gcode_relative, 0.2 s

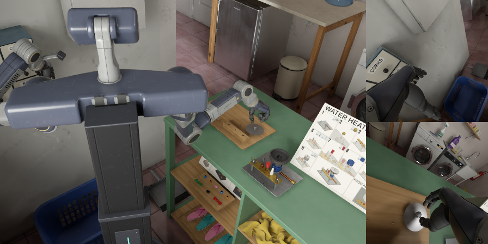R 362 -643 77, 0 0 -100, 15 -99 0, 29, tips 15 25 125, 24 69 126, 6 69 125, -10 40 66, -21 39 60. L 402 259 339, 0 0 -100, -100 0 0, 96, tips 15 12 123, 21 -106 124, 4 -106 125, -13 -107 122, -28 -102 104. Base. Camera -824 -51 1102, 76 -15 -64, -17 -98 2

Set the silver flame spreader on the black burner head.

T1 G91 G1 X-0.6 Y1.5 Z-11.5 A0.0 B0.0 C0.0 S28.7
